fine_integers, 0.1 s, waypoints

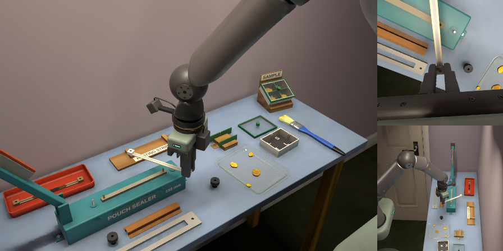R 482 234 98, -1 0 -100, 49 -87 -1, 13. Camera -42 614 685, 66 -48 -58, -58 -81 1
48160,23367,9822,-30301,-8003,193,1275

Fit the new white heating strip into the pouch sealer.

50663,24545,9916,-28021,-14032,133,772
